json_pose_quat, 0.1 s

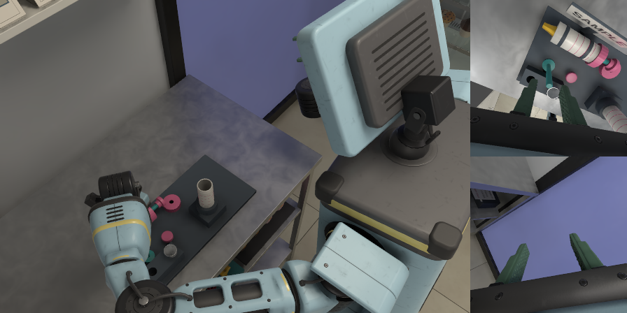R 503 -511 177, 89 23 -38, 43 -18 89, 66. L 477 330 173, 0 -1 -100, 17 -99 1, 36. Base. Camera -29 592 1182, 35 -48 -80, -81 -58 -1
{"right": {"position": [0.503, -0.511, 0.177], "rotation": [0.275, 0.596, 0.580, 0.483], "gripper": 0.066}, "left": {"position": [0.477, 0.330, 0.173], "rotation": [0.005, 0.996, 0.086, 0.001], "gripper": 0.036}, "base": [0.000, 0.000, 0.000]}

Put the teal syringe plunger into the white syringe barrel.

{"right": {"position": [0.503, -0.511, 0.176]}, "left": {"position": [0.476, 0.329, 0.151], "rotation": [0.006, 0.996, 0.086, 0.001]}}
